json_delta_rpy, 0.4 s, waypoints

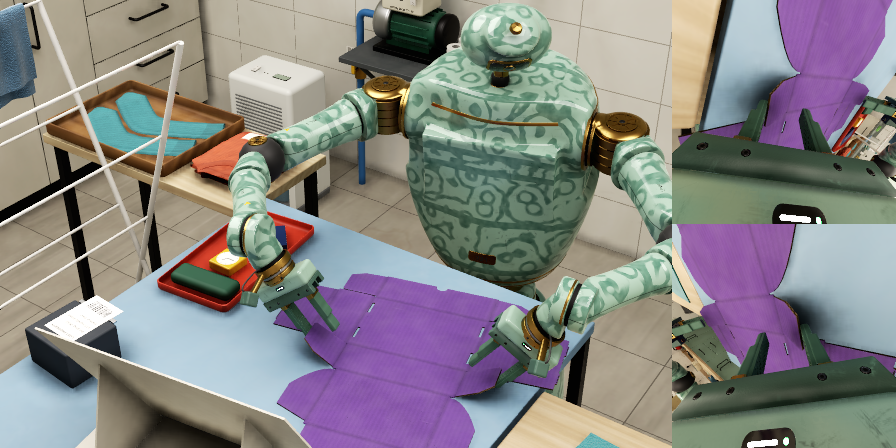R 625 -159 45, -2 60 -80, 2 -80 -60, 45. L 620 146 43, 2 -60 -80, 2 -80 60, 45. Base. Camera 1925 470 1186, -77 -35 -54, -40 92 -2

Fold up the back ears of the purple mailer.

{"right": {"position": {"x": -1.2, "y": 53.0, "z": 21.1}, "rotation": {"roll": 3.2, "pitch": 0.1, "yaw": 0.0}}, "left": {"position": {"x": 1.2, "y": -54.2, "z": 22.1}, "rotation": {"roll": -3.2, "pitch": 0.0, "yaw": 0.0}}}
